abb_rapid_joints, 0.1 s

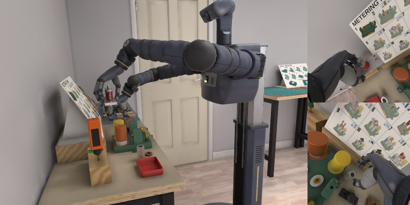R joints 74 47 -83 106 47 -68 60, 580 -172 107, -1 0 -100, 100 9 0, 42, tips 15 18 124, 24 76 125, 6 76 125, -10 40 66, -22 39 60. L joints 99 32 -87 93 66 -80 63, 625 106 273, 0 0 -100, -100 -1 0, 38, tips 15 -20 124, 21 -73 126, 4 -74 125, -13 -73 122, -28 -70 109. Torso joints 736. Base. Camera 644 990 426, -22 -95 -20, -97 23 -5
T_ROB_R: MoveAbsJ [74.3,46.8,-82.9,106.5,47.1,-68.2,60.4], vmax, fine, tool0;
T_ROB_R: g_MoveTo 42.3;
T_ROB_R: Set_thumb [15.2,18.4,124.0];
T_ROB_R: Set_index [23.6,75.6,125.2];
T_ROB_R: Set_middle [6.0,75.8,125.0];
T_ROB_R: Set_ring [-9.7,39.9,66.0];
T_ROB_R: Set_little [-21.6,38.8,60.0];
T_ROB_L: MoveAbsJ [99.4,31.8,-87.0,92.9,65.6,-79.9,63.4], vmax, fine, tool0;
T_ROB_L: g_MoveTo 38.2;
T_ROB_L: Set_thumb [15.4,-20.4,124.5];
T_ROB_L: Set_index [20.7,-73.5,125.6];
T_ROB_L: Set_middle [4.0,-73.7,125.4];
T_ROB_L: Set_ring [-12.5,-73.2,121.5];
T_ROB_L: Set_little [-27.9,-69.8,109.1];
Set_torso [736.2];
Set_base [0.0,0.0,0.0];

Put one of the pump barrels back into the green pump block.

T_ROB_R: MoveAbsJ [73.8,47.0,-85.1,105.6,46.0,-65.5,60.9], vmax, fine, tool0;
T_ROB_R: g_MoveTo 42.2;
T_ROB_R: Set_thumb [15.3,18.3,124.0];
T_ROB_R: Set_index [23.5,75.6,125.1];
T_ROB_R: Set_middle [6.0,75.8,125.1];
T_ROB_R: Set_ring [-9.8,39.8,66.0];
T_ROB_R: Set_little [-21.4,38.8,60.1];
T_ROB_L: MoveAbsJ [99.5,31.9,-86.9,93.1,65.7,-80.1,63.4], vmax, fine, tool0;
T_ROB_L: g_MoveTo 23.3;
T_ROB_L: Set_thumb [15.5,-50.5,115.5];
T_ROB_L: Set_index [20.2,-55.7,121.5];
T_ROB_L: Set_middle [4.4,-64.1,122.6];
T_ROB_L: Set_ring [-11.5,-69.2,120.5];
T_ROB_L: Set_little [-27.8,-69.7,109.1];
